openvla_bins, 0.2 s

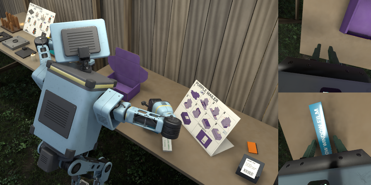R 53 213 1818, -23 68 70, 55 -50 67, 56. L -384 -152 2028, -4 78 63, 82 38 -42, 25. Base. Camera 1324, 4 -78 -62

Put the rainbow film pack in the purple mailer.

128 128 128 128 128 128 120 128 128 128 128 128 128 59 128 128 128
